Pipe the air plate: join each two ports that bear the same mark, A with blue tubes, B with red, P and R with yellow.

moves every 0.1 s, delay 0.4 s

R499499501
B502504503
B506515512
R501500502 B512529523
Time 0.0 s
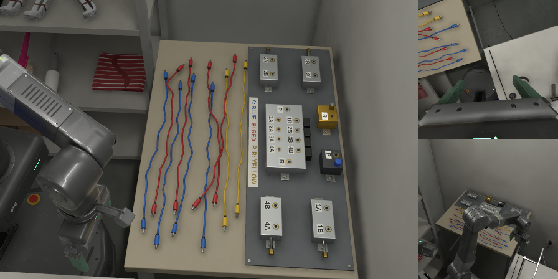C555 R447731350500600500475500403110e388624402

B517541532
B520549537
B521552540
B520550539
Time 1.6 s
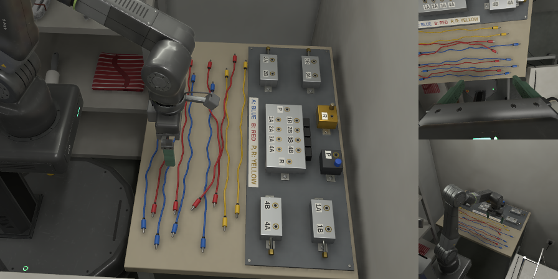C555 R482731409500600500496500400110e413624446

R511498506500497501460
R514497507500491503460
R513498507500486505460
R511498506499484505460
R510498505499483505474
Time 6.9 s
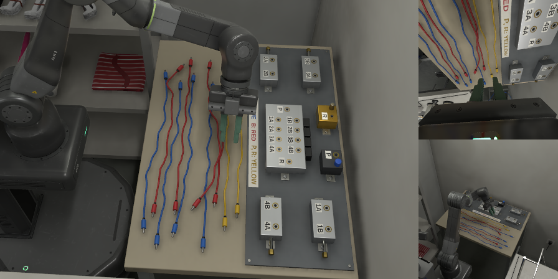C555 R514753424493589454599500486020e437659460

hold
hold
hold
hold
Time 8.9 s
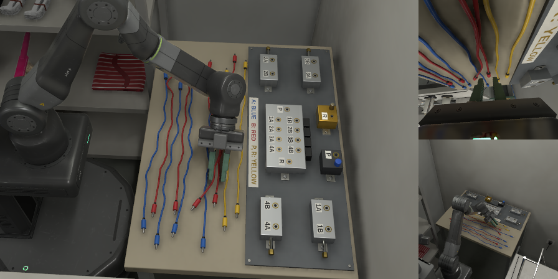C555 R507778411490570430599499486020e447675460

R497504490
R496508480500501501500
R496512479
R497514484
R497512491
R498509496
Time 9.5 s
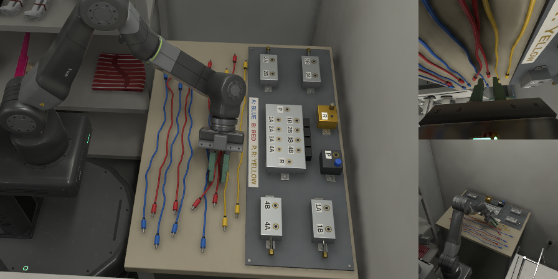C555 R507779410491571430599499486020e447675459

hold
hold
R499500500500500499480
hold
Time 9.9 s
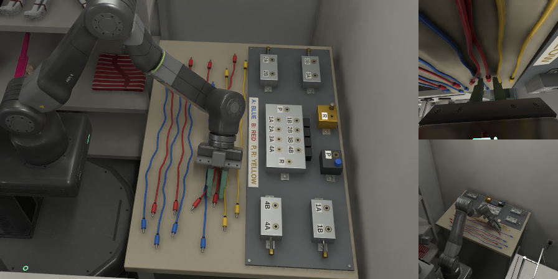C555 R506785402489570430599501485020e450678455

hold
hold
hold
hold
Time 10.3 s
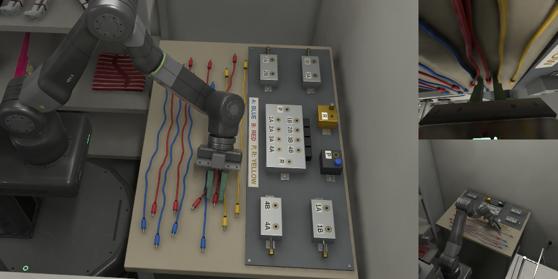C555 R506786402490570430599500485020e451678455

R499493499501500500500
R499485499502502500500
R499478500507506498500
R501477502512510497500
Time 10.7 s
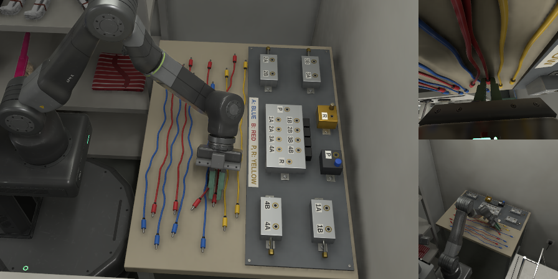C555 R505786402490570430599500485009e451678455

R502477503513512497500
R503480504513512496500
R505482506513512495500
R506484508514512495500
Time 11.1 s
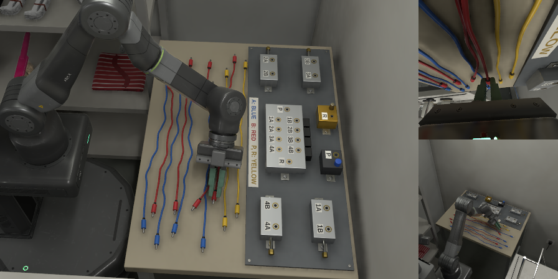C555 R506781402488574434598500481009e447675454

R508486510513512494500
R509487510513513494500
R510489512512513493500
R512492513512512492500
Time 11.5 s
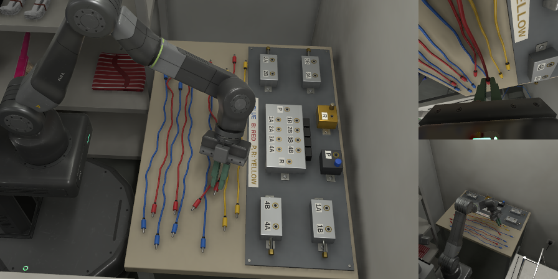C555 R507772404482587453593499463009e443672452

R512493513512512491500
R512494513511512491500
R512495514511512491500
R512496514510512490500
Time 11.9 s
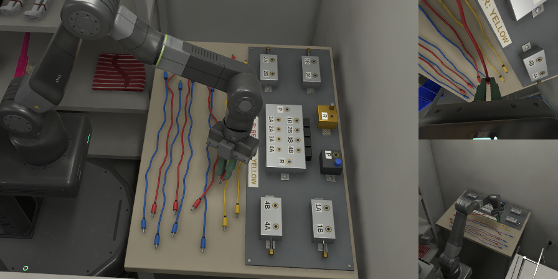C555 R512766409484595475584500446009e442671449

R512496513510512489500
R513495514510512489500
R513496513509512489500
R513496513508512488500
